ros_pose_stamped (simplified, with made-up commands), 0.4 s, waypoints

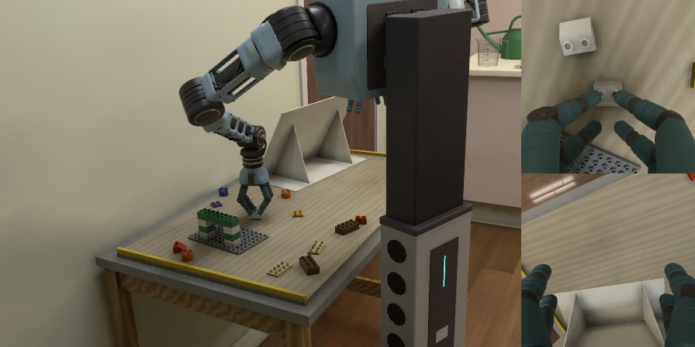R 352 -298 1048, 0 0 -100, 0 100 0, 112, tips 19 -66 131, 19 66 131, -19 66 131, -19 -66 131. L 398 134 810, 0 0 -100, -73 -68 0, 12, tips 19 14 131, 19 -15 131, -19 -15 131, -19 14 131. Base. Camera -916 1060 1465, 77 -55 -32, -60 -79 -7
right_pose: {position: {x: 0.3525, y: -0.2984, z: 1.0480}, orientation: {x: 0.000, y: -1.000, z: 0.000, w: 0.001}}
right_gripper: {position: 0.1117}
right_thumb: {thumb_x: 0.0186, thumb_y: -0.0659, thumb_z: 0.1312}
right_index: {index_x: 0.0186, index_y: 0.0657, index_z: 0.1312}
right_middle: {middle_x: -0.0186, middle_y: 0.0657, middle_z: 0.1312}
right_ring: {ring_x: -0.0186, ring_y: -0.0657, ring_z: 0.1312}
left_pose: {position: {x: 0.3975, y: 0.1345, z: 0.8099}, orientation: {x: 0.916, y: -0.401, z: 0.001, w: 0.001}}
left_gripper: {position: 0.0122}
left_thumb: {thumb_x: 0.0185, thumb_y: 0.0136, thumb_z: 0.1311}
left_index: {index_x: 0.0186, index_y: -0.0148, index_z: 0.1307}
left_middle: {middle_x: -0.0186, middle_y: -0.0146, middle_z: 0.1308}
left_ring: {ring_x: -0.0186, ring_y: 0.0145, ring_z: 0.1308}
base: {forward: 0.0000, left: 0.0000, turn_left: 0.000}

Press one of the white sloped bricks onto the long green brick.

right_pose: {position: {x: 0.3525, y: -0.2985, z: 1.0479}, orientation: {x: 0.000, y: -1.000, z: 0.001, w: 0.001}}
left_pose: {position: {x: 0.3977, y: 0.1346, z: 0.8062}, orientation: {x: 0.916, y: -0.400, z: -0.001, w: -0.002}}
left_gripper: {position: 0.0000}
left_thumb: {thumb_x: 0.0185, thumb_y: 0.0043, thumb_z: 0.1275}
left_index: {index_x: 0.0186, index_y: -0.0021, index_z: 0.1263}
left_middle: {middle_x: -0.0186, middle_y: -0.0018, middle_z: 0.1263}
left_ring: {ring_x: -0.0186, ring_y: 0.0017, ring_z: 0.1263}
base: {forward: 0.0001, left: 0.0005, turn_left: 0.000}
